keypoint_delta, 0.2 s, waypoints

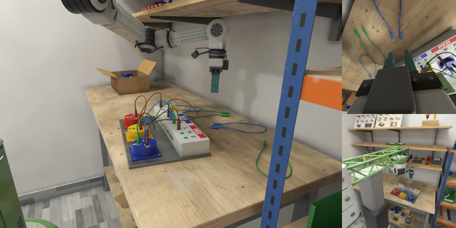R 176 215 914, -1 100 0, -20 0 -98, 30. Base. Camera 387, 0 33 94, 100 1 0

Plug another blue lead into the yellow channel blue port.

R500500501 B517485500
